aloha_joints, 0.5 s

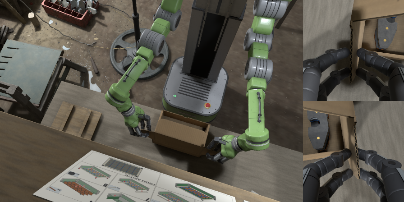R joints 8 30 57 20 71 -120 45, 682 -155 170, 18 47 -87, 98 -13 13, 2, tips 19 -10 147, 18 8 147, -18 12 147, -18 -9 147. L joints 7 31 60 14 69 -119 44, 681 152 170, 16 -46 -87, -98 -13 -12, 10, tips 18 12 146, 18 -14 146, -18 -11 147, -18 12 147. Torso joints 722. Base. Camera 1011 7 1400, -36 -13 -92, -31 95 -2
[0.124, 0.539, 1.041, 0.245, 1.201, -2.075, 0.774, 0.08, 0.018, 0.012, 0.146, 0.018, -0.014, 0.146, -0.018, -0.011, 0.147, -0.018, 0.012, 0.147, 0.133, 0.518, 0.996, 0.346, 1.231, -2.102, 0.793, 0.02, 0.019, -0.010, 0.147, 0.018, 0.008, 0.147, -0.018, 0.012, 0.147, -0.018, -0.009, 0.147, 0.722, 0.000, 0.000, 0.000]

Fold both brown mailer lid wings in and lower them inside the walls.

[0.104, -0.095, 1.512, 0.499, 1.019, -1.780, 1.119, 0.00, 0.018, 0.010, 0.147, 0.018, -0.007, 0.147, -0.018, -0.009, 0.147, -0.018, 0.004, 0.147, 0.116, -0.062, 1.344, 0.704, 1.071, -1.858, 1.170, 0.00, 0.019, 0.002, 0.142, 0.018, -0.009, 0.138, -0.018, -0.007, 0.139, -0.018, 0.009, 0.139, 0.722, 0.000, 0.000, 0.000]
